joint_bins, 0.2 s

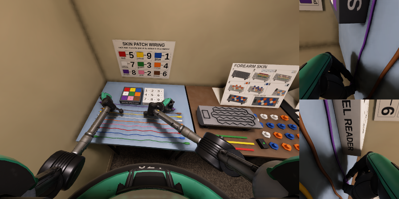R joints 31 5 -54 62 -34 -88 42, 506 -165 12, -6 -76 -64, 99 -12 5, 0, tips 14 37 124, 16 58 126, 6 44 72, -10 40 64, -21 39 58. L joints 17 14 -16 69 -41 -48 14, 567 363 12, 12 75 -64, -99 12 -5, 0, tips 14 -35 124, 16 -57 126, 6 -44 72, -10 -40 64, -21 -39 58. Torso joints 363. Base. Head 0 49. Camera 89 0 617, 64 0 -77, 0 -100 0

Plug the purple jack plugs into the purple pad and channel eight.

128 128 128 128 128 128 128 2 128 128 128 128 128 128 128 128 126 128 128 126 128 128 126 128 128 128 128 128 128 128 1 128 127 128 128 129 128 128 128 126 128 128 126 128 128 126 128 128 128 128 128 128
